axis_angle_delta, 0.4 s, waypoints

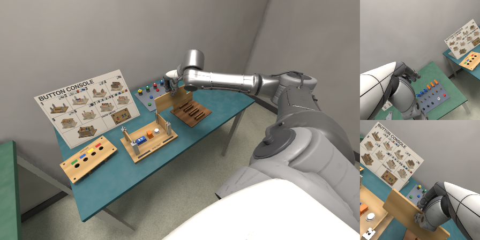R 626 -394 1048, 6 -1 -100, 99 9 6, 1, tips 18 44 132, 23 62 135, 5 60 133, -11 43 71. L 367 530 1380, 0 0 -100, -100 0 0, 104, tips 9 10 133, 25 -112 135, 7 -113 135, -11 -113 131. Base. Head -38 47. Camera 116 -49 1512, 53 -42 -73, -62 -79 0

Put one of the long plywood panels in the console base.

right position: -4.7 15.5 -1.6; rotation: 0.46 0.64 -0.62 0.8; gripper: 0.0; thumb: 0.3 1.3 -0.5; index: 0.0 -0.7 -0.2; middle: 0.0 -0.5 -0.2; ring: 0.0 0.0 0.0
left position: 0.0 0.1 0.0
base: 0.0 0.0 0.0
head: 0.1 0.0
